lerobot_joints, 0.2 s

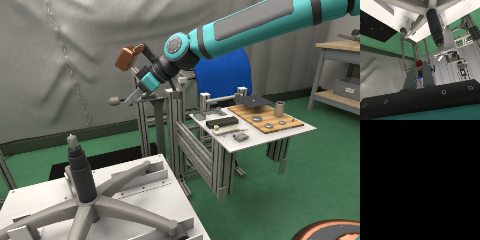R joints -45 5 105 34 26 -44, 574 600 241, 33 69 -65, -90 43 0, 12. Base. Camera -86 669 471, 85 -30 -43, -35 -94 -3
{"j1.pos": -45.4, "j2.pos": 4.5, "j3.pos": 105.1, "j4.pos": 34.2, "j5.pos": 26.2, "j6.pos": -44.1, "grip.pos": 11, "forward.pos": 0.0, "left.pos": 0.0, "turn_left.pos": 0.0}

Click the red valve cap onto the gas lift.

{"j1.pos": -50.4, "j2.pos": 8.7, "j3.pos": 100.0, "j4.pos": 23.7, "j5.pos": 23.4, "j6.pos": -29.9, "grip.pos": 0, "forward.pos": 0.0, "left.pos": 0.0, "turn_left.pos": 0.0}
